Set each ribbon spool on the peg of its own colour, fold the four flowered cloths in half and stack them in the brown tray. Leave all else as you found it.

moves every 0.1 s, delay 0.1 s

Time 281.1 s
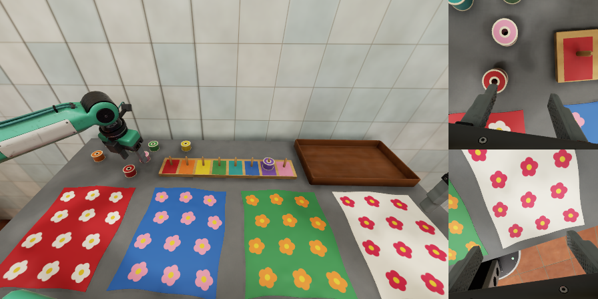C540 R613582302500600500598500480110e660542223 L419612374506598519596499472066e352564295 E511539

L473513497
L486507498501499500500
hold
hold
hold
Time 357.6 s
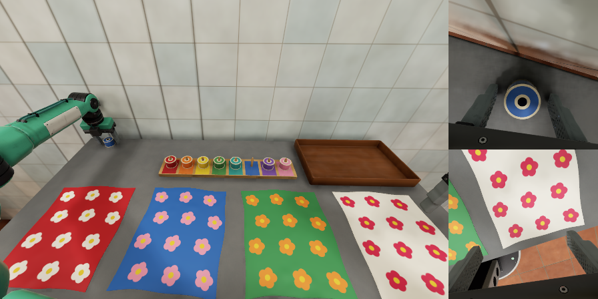C540 R613582302500600500598500480110e660542222 L372629423499598520600500509062e370570319 E511539

L500499499500500500496
hold
L500499499500500500496
hold
L501499499500500500496
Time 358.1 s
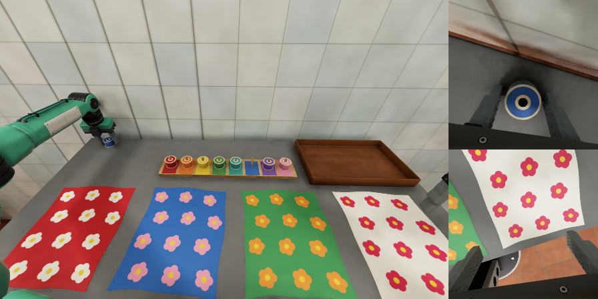C540 R613582302500600500598500480110e660542222 L372629423499598520600500509054e370570319 E511539

hold
L500498498500500500496
hold
L500498499500500500496
hold
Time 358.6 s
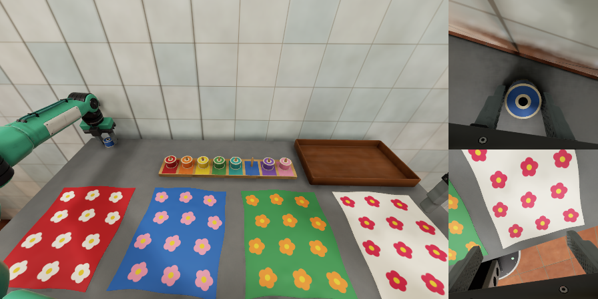C540 R613582302500600500598500480110e660542222 L372629423499598520600500509042e370570319 E511539

L501499499501500500496
L500499499
L500499499500500500496
L500499499500500500505
hold
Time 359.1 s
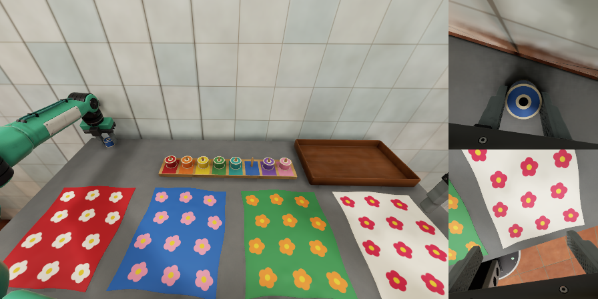C540 R613582302500600500598500480110e660542222 L372629423499598520600500508041e370570319 E511539

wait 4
L501499499
hold
hold
L500488498
L501476496
L504462494500502500500e496484498
L509456493500505500500
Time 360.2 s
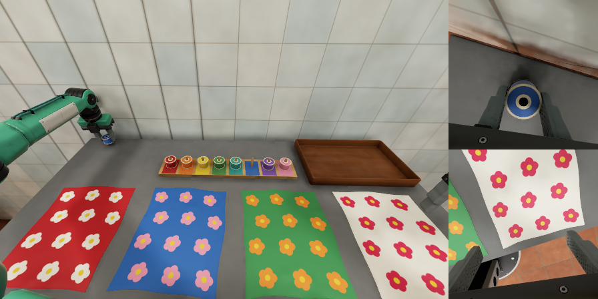C540 R613582302500600500598500480110e660542222 L373621422499598521600500507041e368566317 E511539

L520461494500509500500
L532473494499513501500
L542486494499515501500
L548493492500514500500
L550496490500512500500e503498504
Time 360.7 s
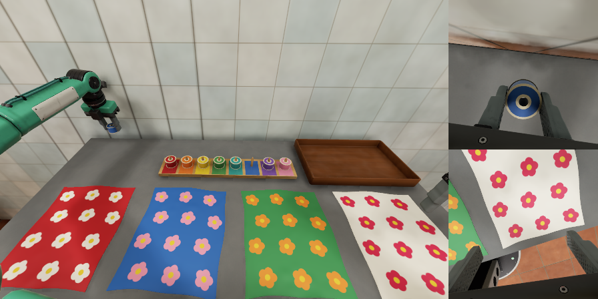C540 R613582302500600500598500480110e660542222 L390608419502598520599501485041e368562317 E511539

L551498488500510500500e505498506
L552499488500509500500e507500507
L552499487500508499500e508501509
L552499487499507499500e510499510
L552499486500506500500
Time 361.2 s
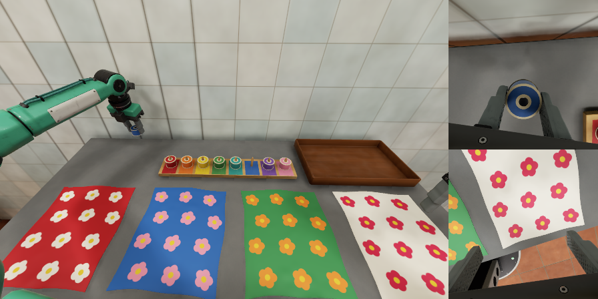C540 R613582302500600500598500480110e660542222 L418608412505598519595501469041e371562319 E511539

L551499486500505500500
L551499486500505499500
L550499486500505499500
L551499486500505500500e518498516
L551499485500504500500e521497516
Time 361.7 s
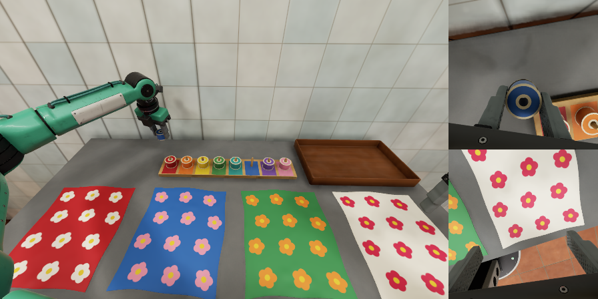C540 R613582302500600500598500480110e660542222 L447608404506598519592502460041e378562326 E511539

L551498485500504500500e523499517
L551498485500504500500e525500517
L550499485500505499500e526500517
L550499485500505499500e528501517
L550499485500505500500e531501517
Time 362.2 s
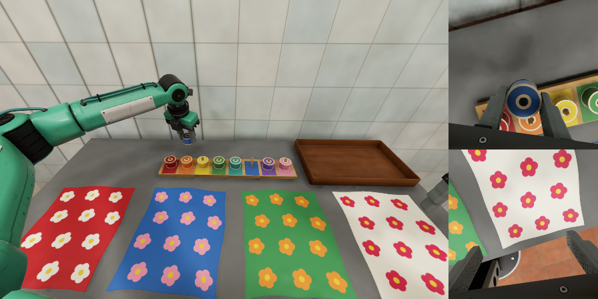C540 R613582302500600500598500480110e660542222 L474608397508598518588502453041e390562334 E511539

L550499485500505500500e534499517
L550499485500505500500e533499515
L550499485500505499500e536501515
L550499485500506499500e536501513
L550500485500507500500e538500512
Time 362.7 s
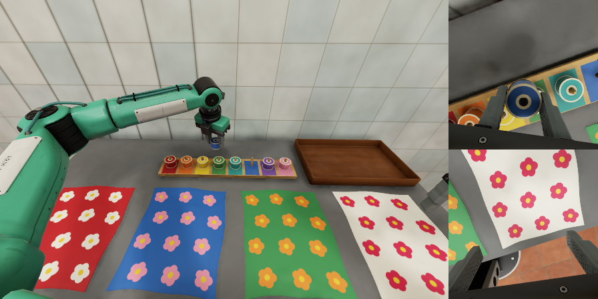C540 R613582302500600500598500480110e660542222 L502608389510598517583502444041e408561342 E511539

L549500485500508500500e540500511
L550501486500508500500e541501509
L549503486500509500500e541501507
L539506488500509500500
L527506491500507500500
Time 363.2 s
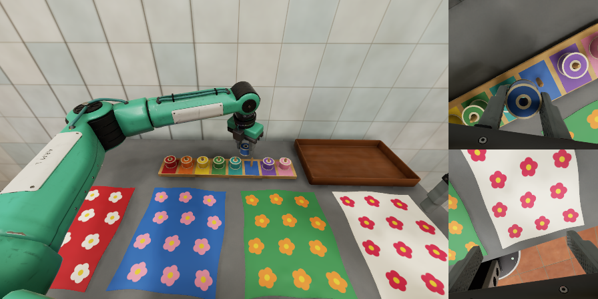C540 R613582302500600500598500480110e659542222 L524609383511598515574502433041e428561347 E511539

L513504495500504499500
hold
hold
hold
hold
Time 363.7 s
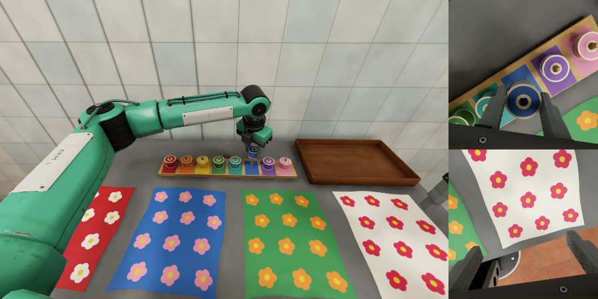C540 R613582302500600500598500480110e660542222 L528611381512598515572502430041e431562347 E511539

hold
L498499500
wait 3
L498500500
L497501500
L497503500
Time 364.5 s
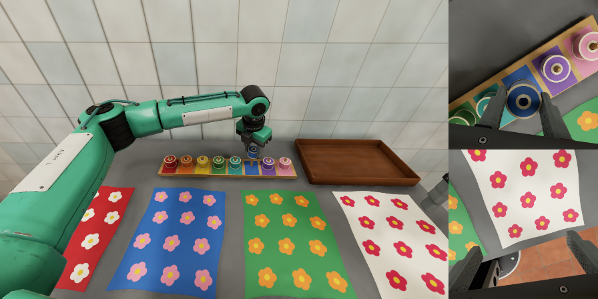C540 R613582302500600500598500480110e660542222 L527611382512598515572502430041e431562347 E511539

L498504499
L499506499
L499507499
L499508499
L499508499
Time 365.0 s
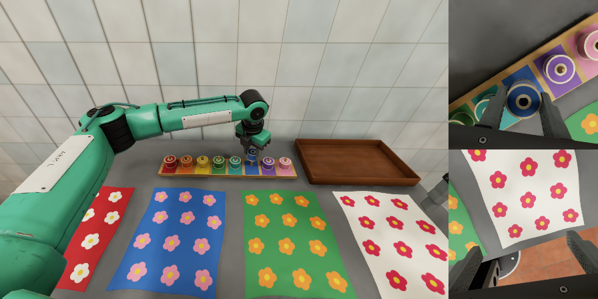C540 R613582302500600500598500480110e660542222 L527615382512598515572502430041e431564347 E511539

L499509499
L499510499
L499510499
L499510499
L498509499
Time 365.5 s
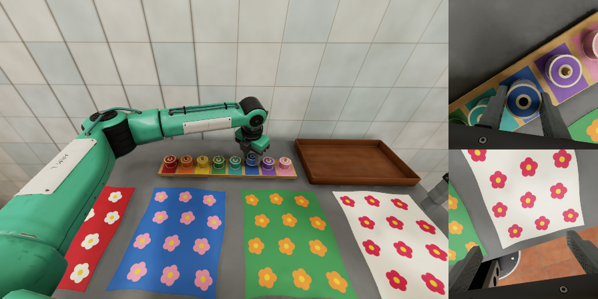C540 R613582302500600500598500480110e660542222 L527620382512598515572502430041e431567347 E511539

L498508499
L499506499
L499504499
L499502499
hold
